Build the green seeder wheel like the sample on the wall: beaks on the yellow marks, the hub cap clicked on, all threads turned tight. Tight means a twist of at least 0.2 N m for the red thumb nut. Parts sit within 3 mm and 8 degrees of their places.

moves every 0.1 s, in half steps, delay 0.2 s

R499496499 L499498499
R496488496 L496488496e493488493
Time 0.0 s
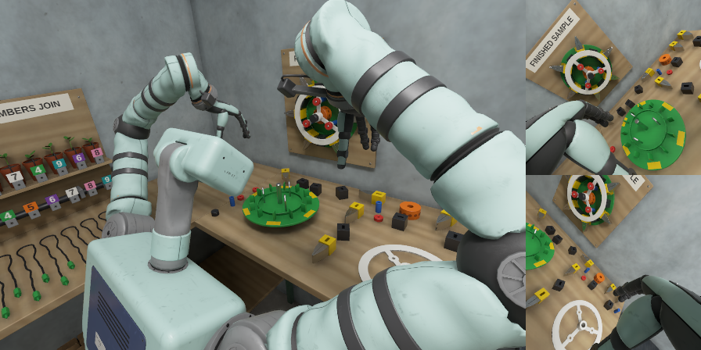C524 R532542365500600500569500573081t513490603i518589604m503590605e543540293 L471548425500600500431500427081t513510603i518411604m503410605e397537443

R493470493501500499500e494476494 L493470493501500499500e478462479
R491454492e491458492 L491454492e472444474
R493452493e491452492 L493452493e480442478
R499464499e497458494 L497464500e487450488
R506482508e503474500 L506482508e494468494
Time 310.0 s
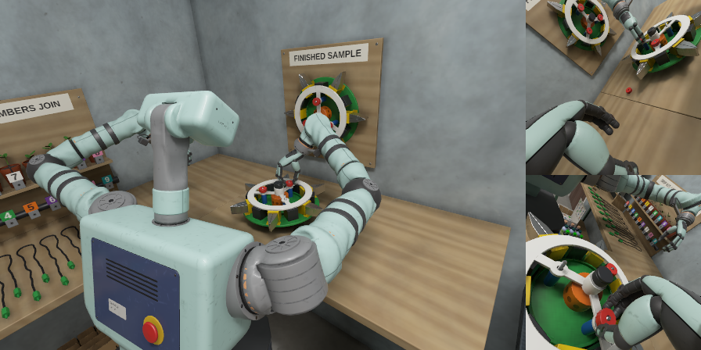C524 R507600462500600500402500518017t512524604i521553605m505554605e547583396 L409583486500600499410500457048t513491604i520430605m505430605e335557431

R502498499500548500500t509529487
hold
R503498501500504500500t513529487m499485493
hold
Rt514530486
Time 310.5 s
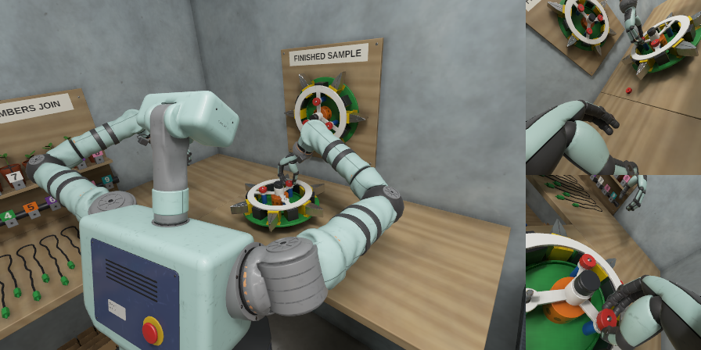C524 R507600462500600500423500564015t506526603i521552605m505554605e555584388 L409583486500600499410500456048t513491604i520430605m505430605e335557431

R502498499500506500500
R502498499500532500500
R502498499500558500500e514492484
R503498498500570500500t515530486i496485494
R502498499500574500500
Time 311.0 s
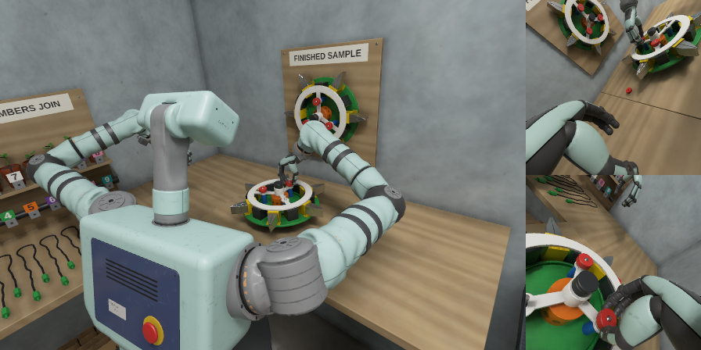C524 R507600462499600500430500572015t507525603i522552605m505553605e556584387 L409583486500600499410500457048t513491604i520430605m505430605e335557431

R502498499499576498500
R502498496500570500500t518530485i496485494
R501496497500544500500
Rt521529486i495483493
R501496497
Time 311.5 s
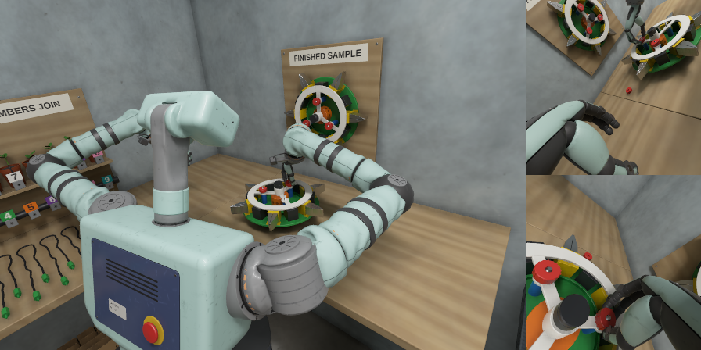C524 R507600462500600500493500600012t504527602i522552605m504552604e557574385 L409583486500600499410500457048t513491604i520430605m505430605e335557431

Rt523529485
Rt515523491i495486494m500490495 L503498498t500496500i500503500m500503500
R501496497502500499500t507508499i498495499m500497499 L516502499500496500500t500495500i500502500m500502500
R501496497500496500500t500499500i500501500m500501500 L532510501500490500500t501485499i499507500m500507499
Rt501499500m500501500 L555520508500482500500t500497500i500502500m500502500
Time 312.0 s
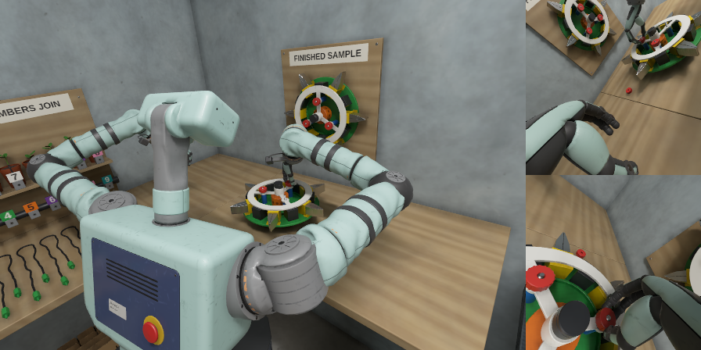C524 R507600462500600500495500600012t503527602i522552605m504552604e557574385 L410584486500600499410500456045t513490604i520432605m505431605e335557431

R502494496500500500500t501498500i500502500m500501500 L576528511500476500500t500502500
R502480496t502498500i500502500m500502500 L586530512503474501500
R503466493t501497500i500503500m500502500 L590532512503472501500
R511458484t505491501i500509500m500509500 L591534513502472499500t500502500
R524458471t506486501i498514500m500514500 L591534513502472499500
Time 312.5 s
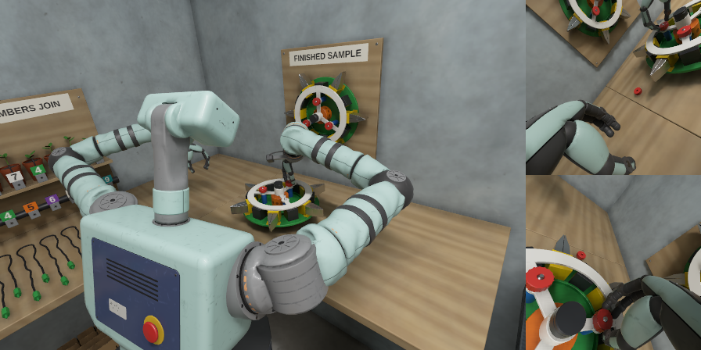C524 R507598462499600500493500600018t503524603i523555605m504555605e557574385 L428591490499600499421499439039t513486604i520434606m505434605e342556442

R540468451t507487501i498512500m501513500 L594534514502470499500
R556478432500498500500t505492501m501507500e542502436 L594534514502470499500
R564484422i499502500 L594534514503472501500e600500550
R568486420i499501500 L591534513503472501500
R568484420 L586530512504472500500
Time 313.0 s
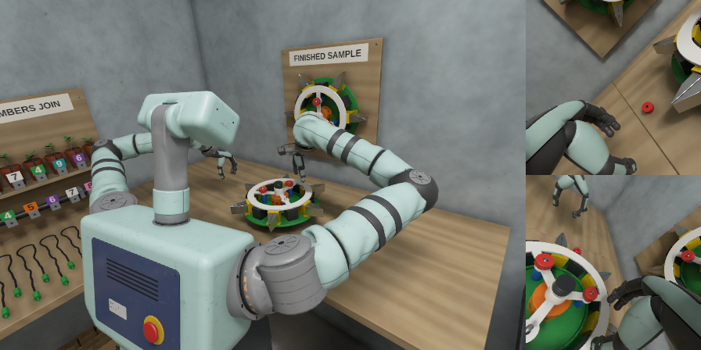C524 R518590450500600500493500600047t511509604i521570605m505569605e564570375 L453602495500600498440499420041t513487604i520434606m505434605e363558459

R567486418497498499500t501500500 L577530510502476499500
R566486421 L559522510502482499500
R566484421498498501500 L538514507502488499500
R565484419500498500500 L517504501502494499500
R563484420 L503498498
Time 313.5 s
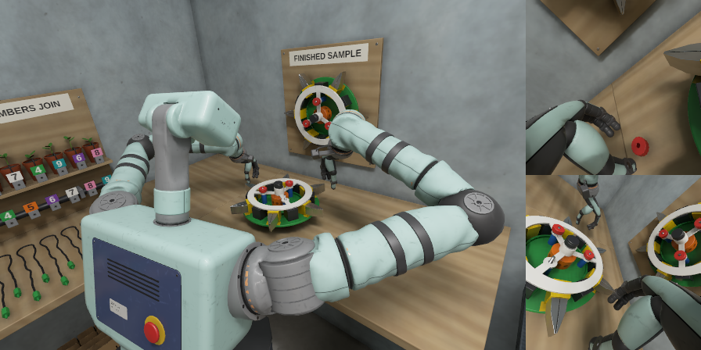C524 R536587429500600500491500600048t512509604i520570605m505570605e573568348 L473610499499600499459499409041t513487604i520434606m505434605e388559467

R561486424497498499500
R556486432
R544488449
R528492466
R514496482500500500500
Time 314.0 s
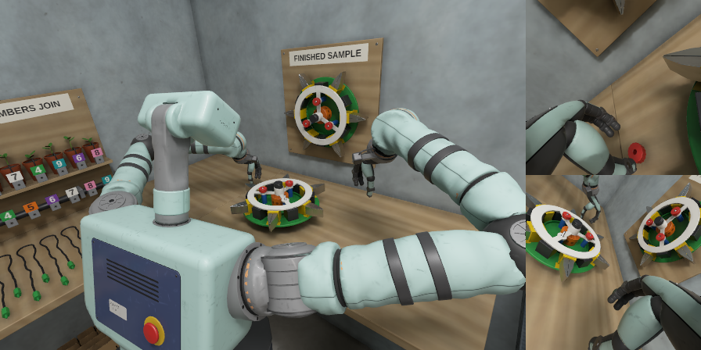C524 R554583408500600500490500599048t513509604i520570605m505570605e567559315 L475611498500600500460500408041t513487604i520434606m505434605e391559467

hold
hold
hold
hold
L497496499
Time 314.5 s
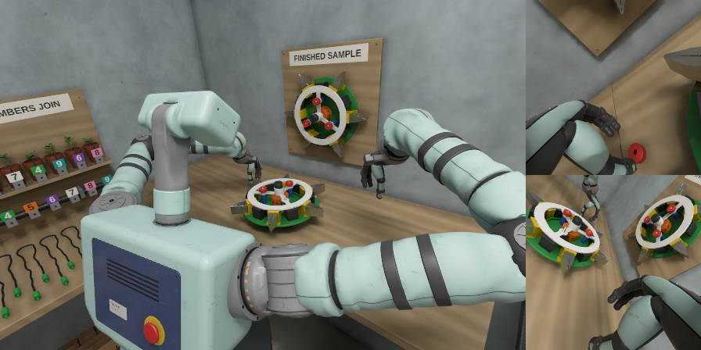C524 R556583406499600500490500599048t513509604i520570605m505570605e565557312 L475611499500600500460500408041t513487604i520434606m505434605e391559467

R494496499 L496496500
hold
L497498499
R497498499
hold
L497498499
L497510499
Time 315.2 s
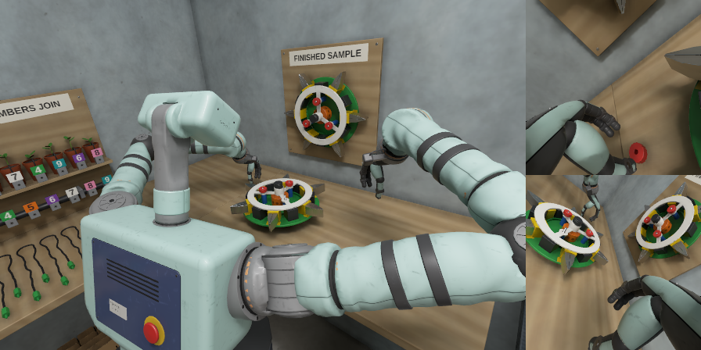C524 R556583406500600500490500599048t513509604i520570605m505570605e566557312 L475611499500600500460500408041t513487604i520434606m505434605e391559467

L497522499t500497500i500503500m500503500
L499532498t500495500i500505500m500505500
L499538498i500505500m500505500
L497534499t500496500i500506500m500505500
L497526499t500496500i500506500m500505500
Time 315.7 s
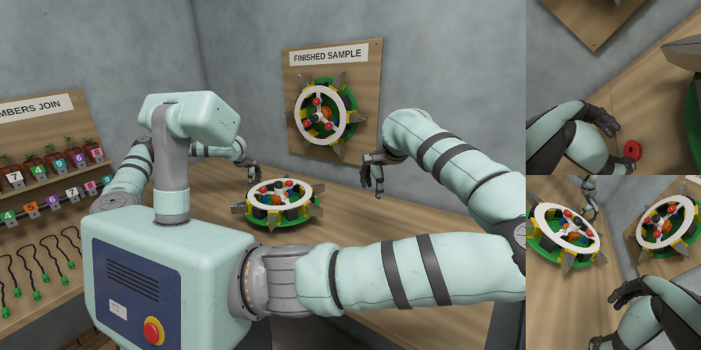C524 R556583406500600500490500599048t513509604i520570605m505570605e566557312 L475615499500600500460500408036t513485604i520436606m505437605e391561468

Li500506500m500505500
L499502498t500496500i500506500m500505500
Lt500496500i500506500m500505500
Lt500496500i500506500m500505500
Lt500498499i500502499m500501499
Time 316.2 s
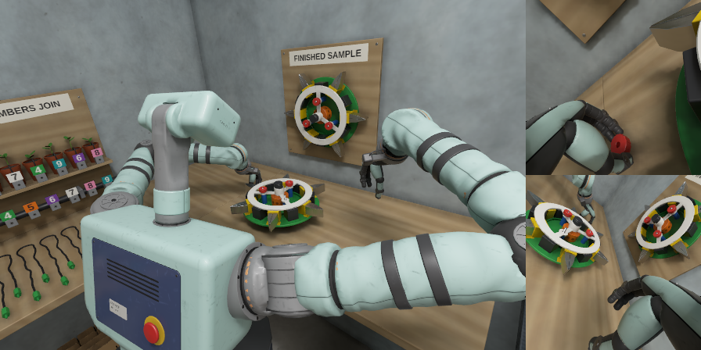C524 R555583406500600500490500599048t513509604i520570605m505570605e566557312 L475622499500600500460500408022t513480604i520445606m505444605e391565469

Lt500492498i499503498m500502498
Lt501486497i499505498m500504498
Lt501486496i499506498m500506498
Li499507498
Lt501487497i499508498m499507498
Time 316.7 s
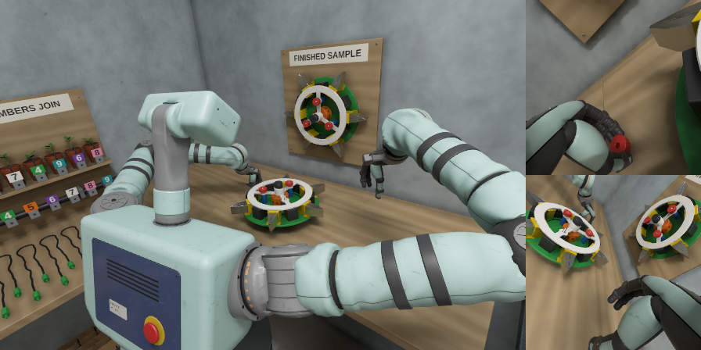C524 R556583406500600500490500599048t513509604i520570605m505570605e566557312 L475622499500600500460500408019t513478604i520448605m505446605e392565469

L496494498
L497480499
L499460498
L503438489
L507424477
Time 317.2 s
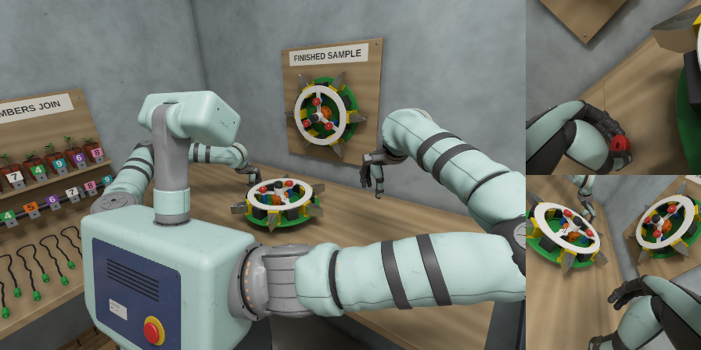C524 R556583406500600500490500599048t513509604i520570605m505570605e566557312 L475620499500600500460500408018t513478604i521449605m505446605e391564468

L516424457500498500500
L525432439
L533444425
L536454418
L537458416e547456480
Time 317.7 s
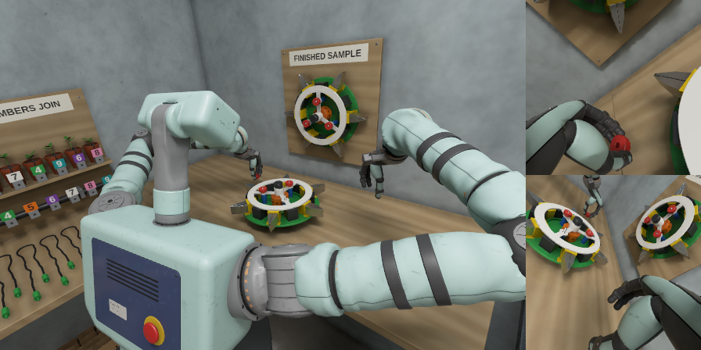C524 R555583406500600500490500599048t513509604i520570605m505570605e566557312 L479602491500600500461500408017t513478604i521449605m505446605e394554466

L536458414
L536458414
L536458414
L537458416
L537460416
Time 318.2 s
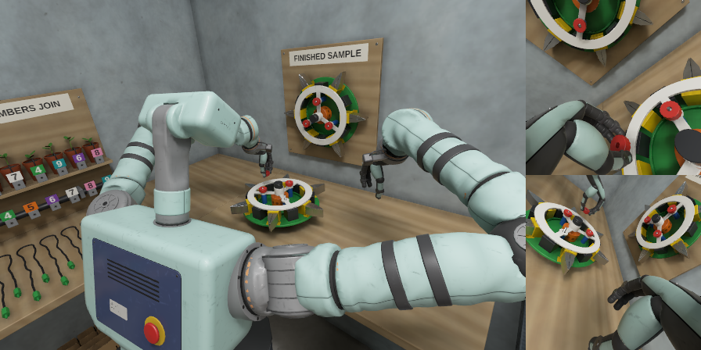C524 R556583406500600500490500599048t513509604i520570605m505570605e566557312 L490590465500600500461500408017t513478604i521449605m505446605e409539458

L536470414
L533486418
L524520440
L512550466499498498500
L503552486
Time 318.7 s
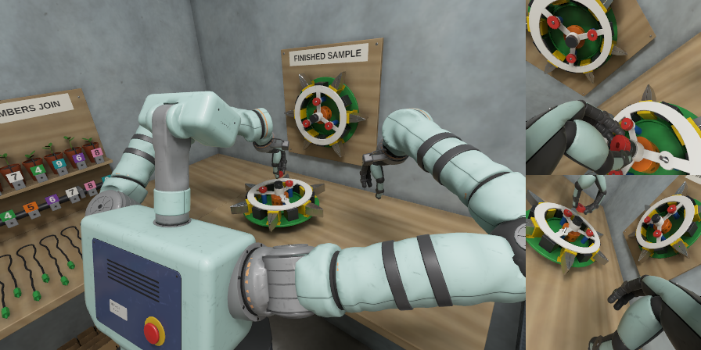C524 R556583406500600500490500599048t513509604i520570605m505570605e566557312 L500583444500600500461500408017t513478604i521449605m505446605e421531449

L498538497
L497518499
hold
hold
L497498499
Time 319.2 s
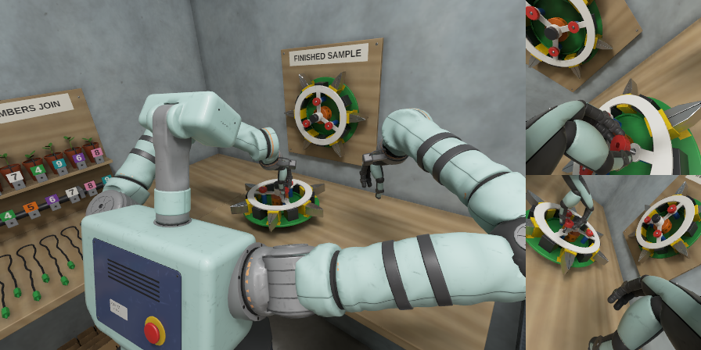C524 R556583406500600500490500599048t513509604i520570605m505570605e566557313 L502594440500600500462500408017t513478604i521449605m505446605e426534448

hold
L497502502
L497504502500502500500
L496506500
L497506499
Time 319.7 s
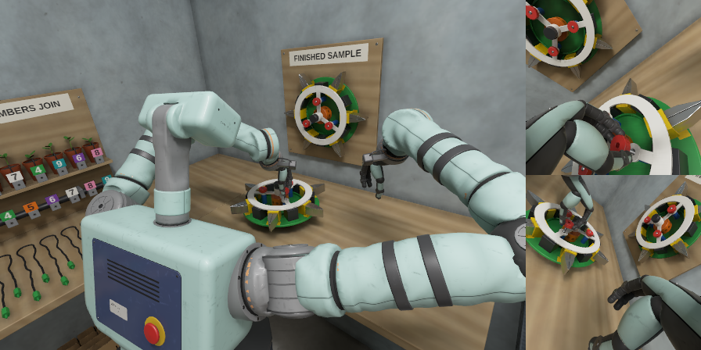C524 R556583406499600500490500599048t513509604i520570605m505570605e566557312 L502595440500600500462500408017t513478604i521449605m505446605e426534449

L497506499
L497506499
L497506499
L497506499
L497506499
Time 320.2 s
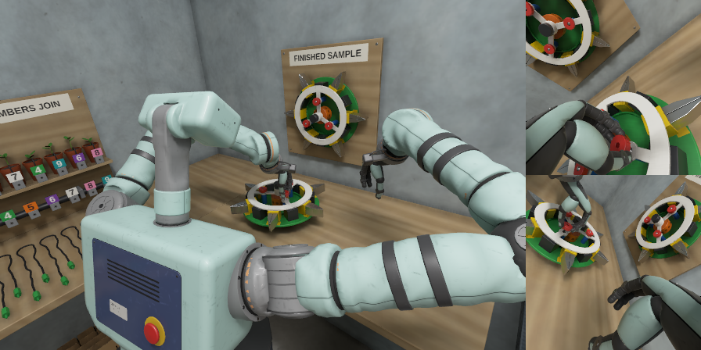C524 R556583406499600500490500599048t513509604i520570605m505570605e566557312 L502597440500600500461500408017t513478604i521449605m505446605e427535449

L497506499
hold
hold
L497500499501532502500
L497500499501562502500
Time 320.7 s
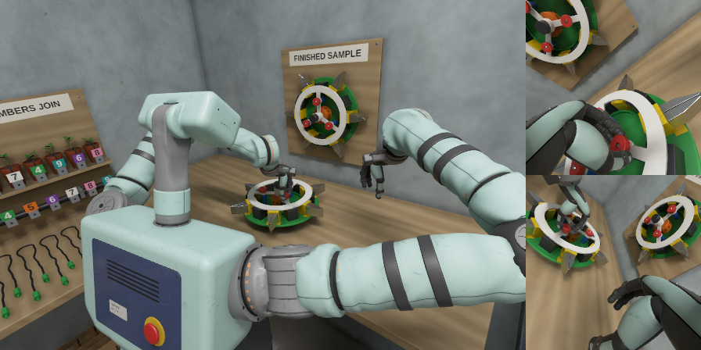C524 R556583406500600500490500599048t513509604i520570605m505570605e566557312 L502599440500600500461500408017t513478605i521449605m505447605e427536450

L496500500499572498500
L496500500499574498500
L498500501500574500500t499486496i498506498m501506498
L498500501500570500500t499489497i498505498m500504498
L497500502499546498500t499496499i500502499m500501499
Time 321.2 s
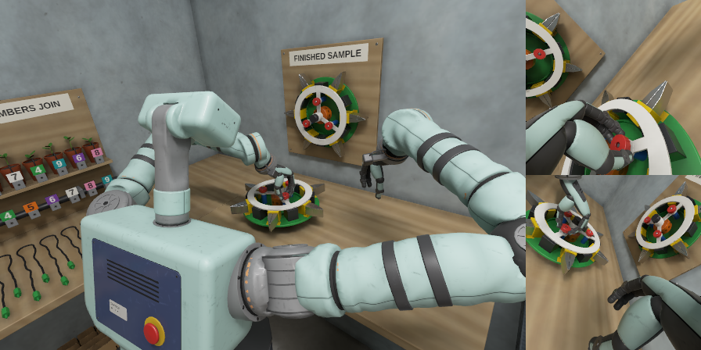C524 R556583406499600500490500599048t513509604i520570605m505570605e566557313 L502599440500600500421500439017t515478605i521449605m505447605e417548460

L497500502499522498500t500501500i501500500m499499500
L497500502500508500500i501499500m500498500
L498498501500500500500t499502500i500498500m500498500
L497498499500490500500t499502500i500497500m500497500
L497498499500482500500t499502500
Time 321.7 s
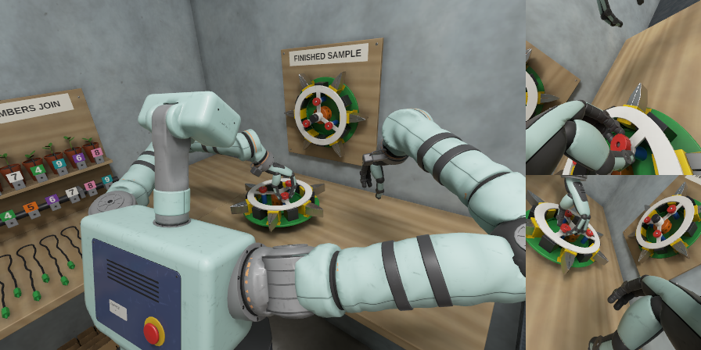C524 R556583406499600500490500599048t513509604i520570605m505570605e566557312 L502600440500600500404500470021t516480605i521447605m505446605e412556465

L503496501500486500500t499507500i500490500m500492501
L508494502t498511500i499485500m500487501
L511494503
L511496507t499504500
L507496519
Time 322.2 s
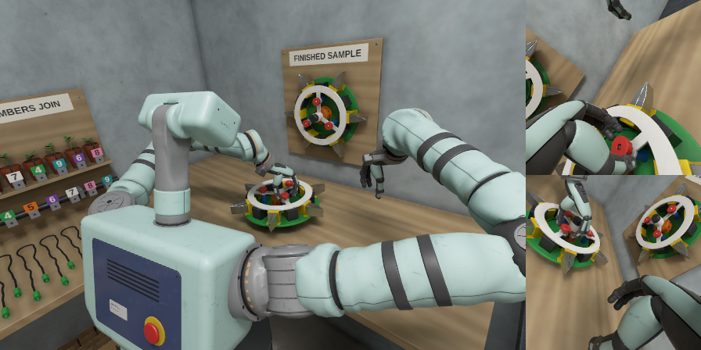C524 R556583406499600500490500599048t513509604i520570605m505570605e566557312 L503599440499600500408499462037t514487605i521437606m505437606e414554464

L505496530
L514498529t498496500m501499500
L525498517t497493500
L532498499
L529498479t501492500
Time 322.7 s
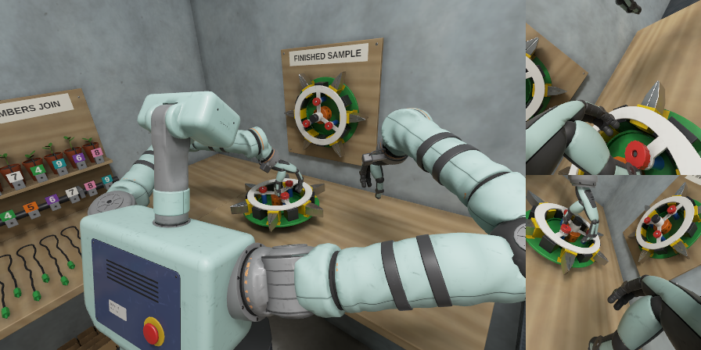C524 R555583406500600500490500599048t513509604i520570605m505570605e566557312 L507599446499600500408499462053t512496605i520431605m505431606e417556464

L514498465t504493500
L499496461t507497500
L481496467t507502500
L467498481t505505500
L463498502t502505500
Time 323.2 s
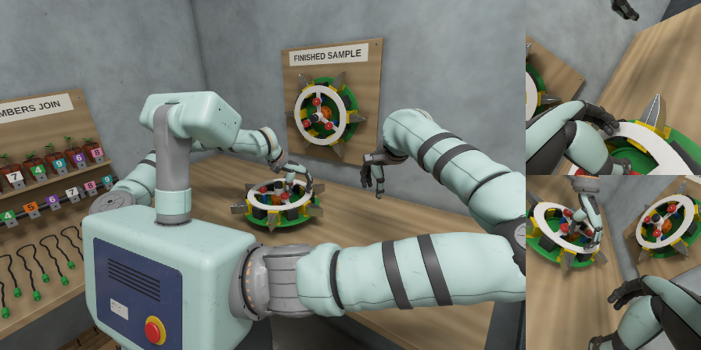C524 R556583406499600500490500599048t513509604i520570605m505570605e566557312 L512599440499600500408499462041t512484604i520431605m506430606e421555462

L467498519t499507500
L480498532t496507500
L495498536t493505500
L513498532t492500500
L527498521t492496500
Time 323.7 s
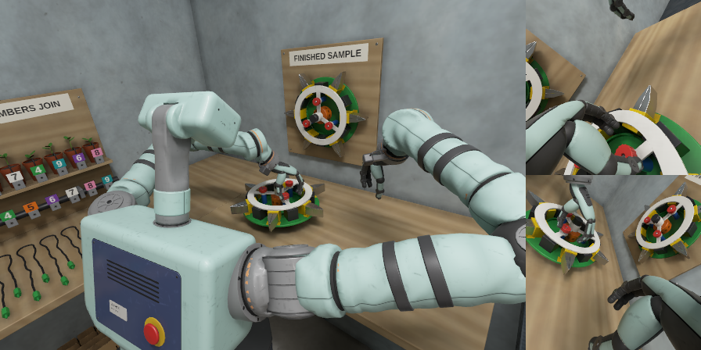C524 R556583406500600500490500599048t513509604i520570605m505570605e566557312 L505599442500600500408500462050t520493604i520431605m506430606e415555464

L532498499t495493500
L529498479t499493500
L516498466t503492501
L499496461t507495501
L480496465t509500502
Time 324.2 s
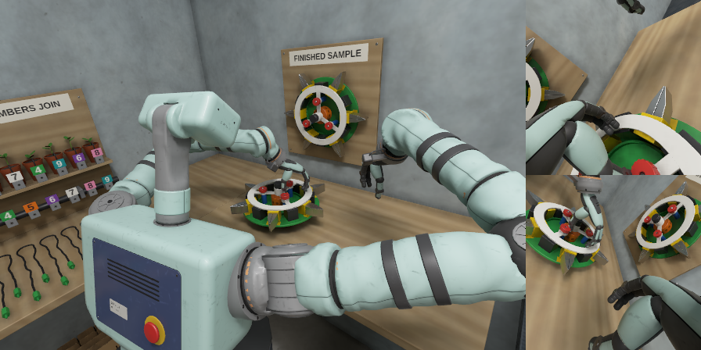C524 R556583407499600500490500599048t513509604i520570605m505570605e566557312 L512599445499600500408499462050t505493603i520431605m506430606e420556463

L467498478t509506501
L462500500t506509501
L465500520t502511500
L480498532t497510500
L495498536t494507500
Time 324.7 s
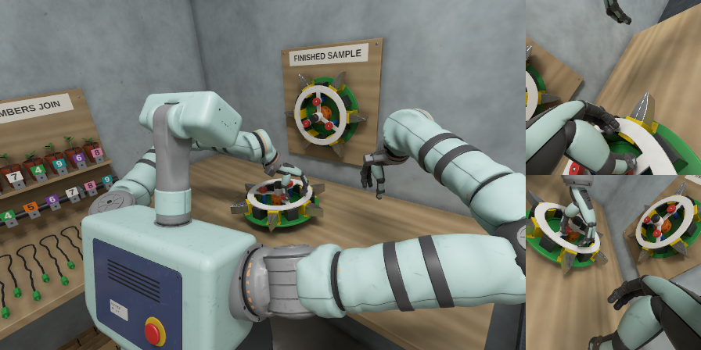C524 R556583406500600500490500599048t513509604i520570605m505570605e566557312 L507599440500600500408500462043t519486605i520431605m506430606e417555463

L512498530t493502500
L526498519t492496500
L532498499t494492500
L530498481t498490500
L516498466t503490501
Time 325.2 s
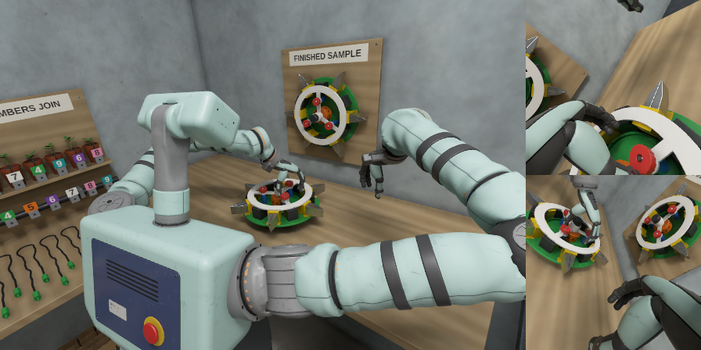C524 R555583406500600500490500599048t513509604i520570605m505570605e566557313 L508599447499600500408499462057t512500604i520431605m506430606e417557464

L501496460t508492501
L482498464t513497502
L468498475t514504502
L461498498t510509501
L464498518t504511501
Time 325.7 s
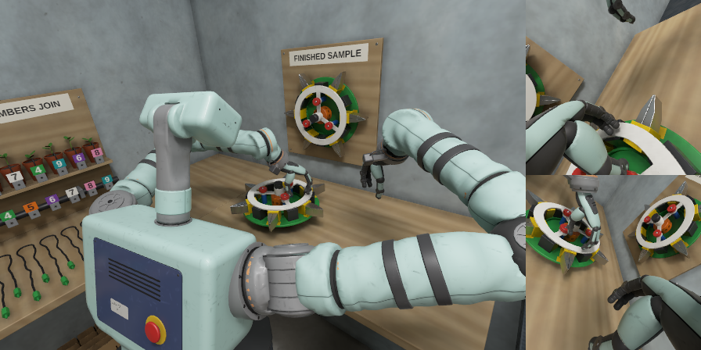C524 R556583406499600500490500599048t513509604i520570605m505570605e566557312 L511599439499600500407499462037t511480604i520431605m506430606e420554462

L476500534t499511500
L493500542t496509500
L512498535t495504500
L526498519t494497500
L533498496t493492500
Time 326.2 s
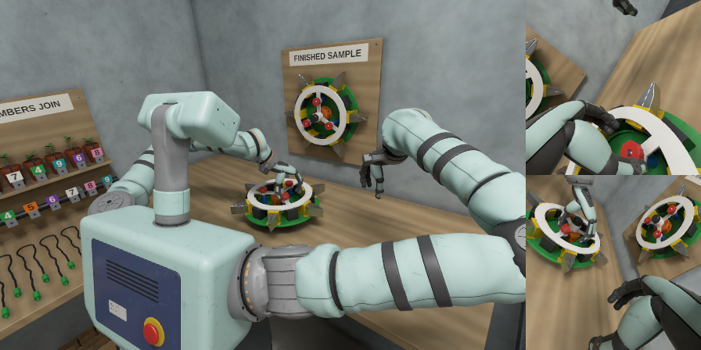C524 R555583406500600500490500599048t513509604i520570605m505570605e566557313 L505600444500600500408500462054t522498604i520431605m506430606e415556464

L532498475t495490500
L520498461t501490500
L503496453t508491501
L485496457t514495502
L469498473t514504502
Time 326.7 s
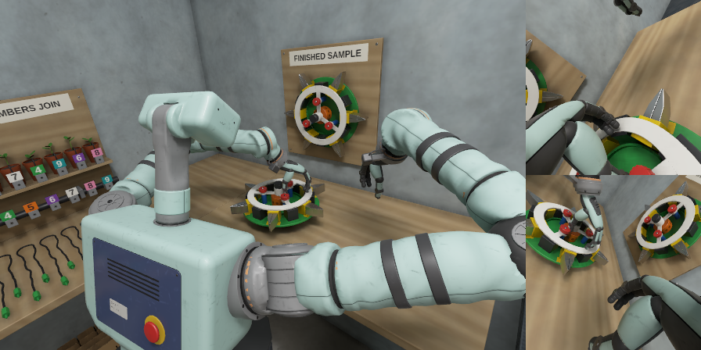C524 R556583407499600500490500599048t513509604i520570605m505570605e566557312 L512600443499600500407499462045t499488602i520431605m506430606e422555462

L461498501t510507501
L463498521t504506501
L478498518t499506500
Lt493506500
hold
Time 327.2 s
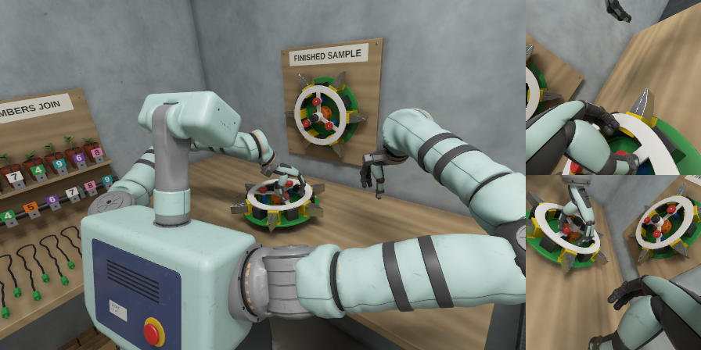C524 R555583406500600500490500599048t513509604i520570605m505570605e566557312 L506600440500600500408500462044t520487604i520431605m506430606e417555463

L498498501t491501500
Lt494500500
Lt495499500
L498496508t497498500
L498498527502500499500t498497500
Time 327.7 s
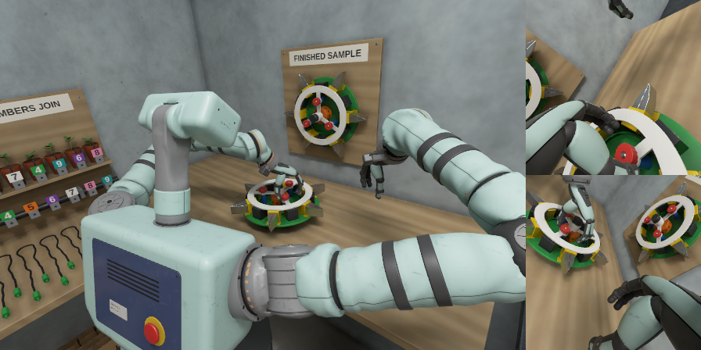C524 R556583406499600500490500599048t513509604i520570605m505570605e566557312 L505600441500600500408500462051t512494604i520431605m506430606e416555464

L505498535t499496500
L519498526t501496500
L529498505t503498500
L532498483t503500500
L522496467
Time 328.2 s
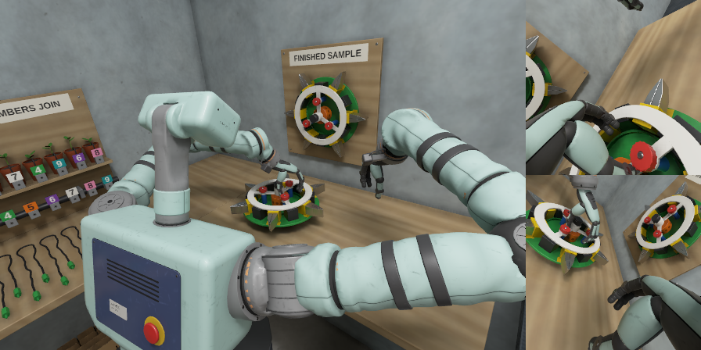C524 R556583406500600500490500599048t513509604i520570605m505570605e566557312 L508600447500600500408500462048t510491604i520431605m506430606e418557464

L506496456t504501500
L489498457t507503501
L473498468t507507501
L464496492t503506500
L465498515t500502500
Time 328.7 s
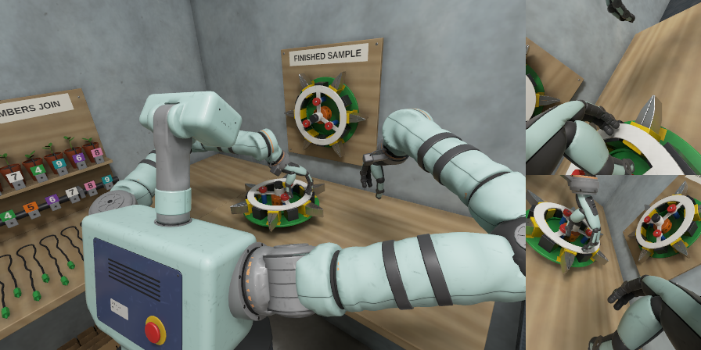C524 R556583406499600500490500599048t513509604i520570605m505570605e566557312 L512600440500600501408500462044t512487604i520431605m506430606e422555462

L473498531t498500500
L487498539t497498500
L503498538t493497500
L520498528t493494500
L530498507t496493500
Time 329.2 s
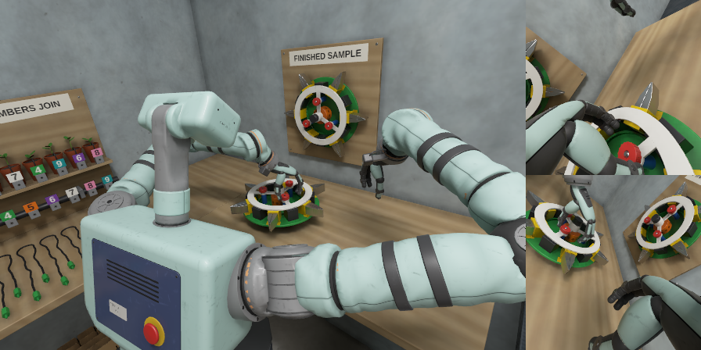C524 R555583406500600500490500599048t513509604i520570605m505570605e566557312 L505600443500600500408500462053t517496605i520431605m506430606e415556464

L533496484t500496500
L522494467t502499500
L507496458
L489498460t505503500
L472498470t505506500
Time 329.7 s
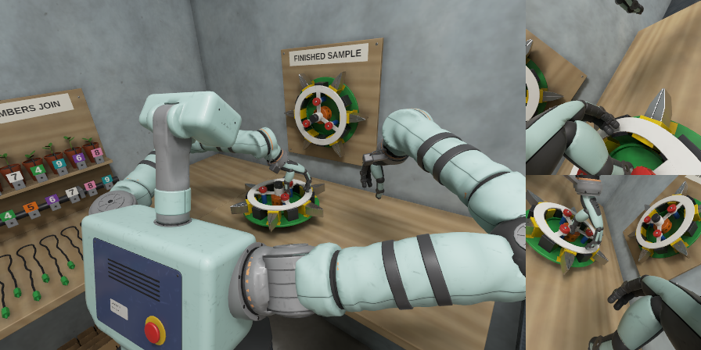C524 R556583406499600500490500599048t513509604i520570605m505570605e566557312 L513600444500600500408500462044t509487604i520431605m506430606e421556463

L464496492t502506500
L465496515t500502500
L470498519t498495500i500505500m500506499
L475498506t497499500
L479498497i500505500m500505500
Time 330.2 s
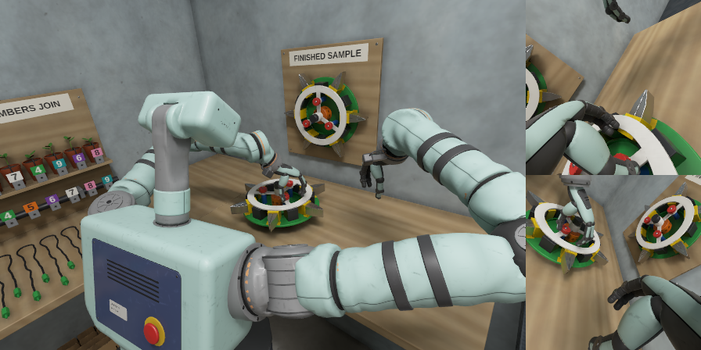C524 R555583406500600500490500599048t513509604i520570605m505570605e566557312 L506600440500600500408500461049t517492604i520431605m506431606e416555464

L481496493t499496500i500502500m500501500
L487496494500484500500t500484498i499506499m500506499
L493496497500456500500t500498500i500502500m500501500
L496498498500438500500t500499500i500501500m500501500
L498498497500432500500i500498501m500498501
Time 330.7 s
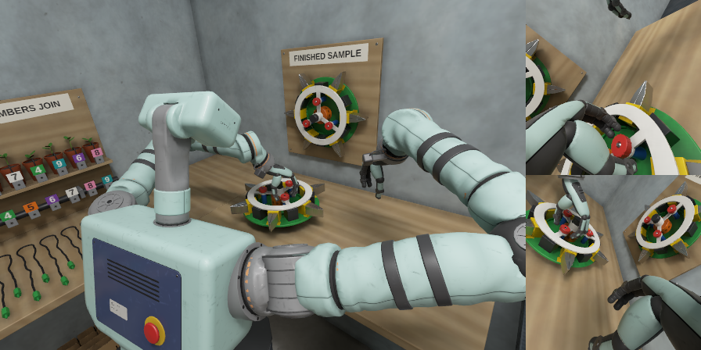C524 R555583406499600500490500599048t513509604i520570605m505570605e566557312 L502600440500600500412500453030t513482604i520439605m506439605e415551462

L499496498500444500500t500496500i500505500m500504500
L497496499500468500500m500505500
L496496500500486500500t500495500i500506500m500505500
Lt500496500i500505500m500505500
L497498499t500496500i500505500m500505500
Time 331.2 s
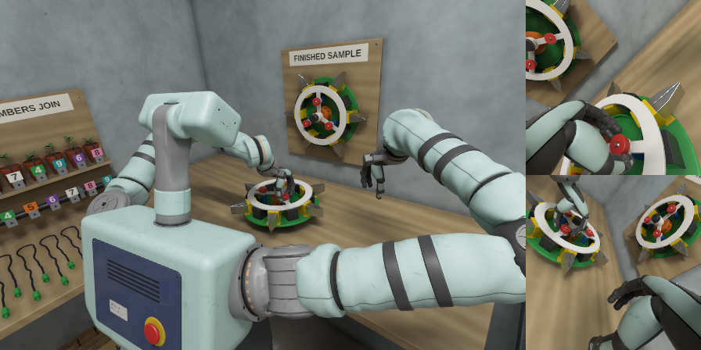C524 R556583406499600500490500599048t513509604i520570605m505570605e566557312 L502600439500600500442500419027t513481604i520442605m506441605e423541455

Lt499501500i500506500m500505500
Lt500495499i500503499m500502499
Lt501482495i499508497m499507497
Lt503471489i498513495m499512494
L496496498500520500500t503468486i497515494m499514493
L497496499500552500500t503469486i497517494m499516493
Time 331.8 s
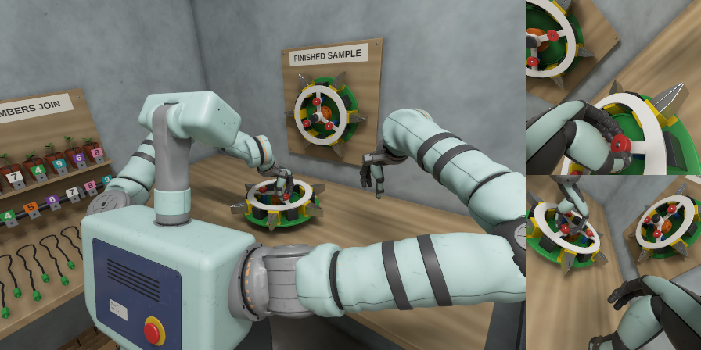C524 R556583406499600500490500599048t513509604i520570605m505570605e566557312 L502600440500600500443500418018t513478604i520447605m505446605e423541455

L497496499499574498500i497517493
L497496499499582498500
L497496499502564499500t499470486i498518493
L497496499502530499500
Lt494470487m501512494
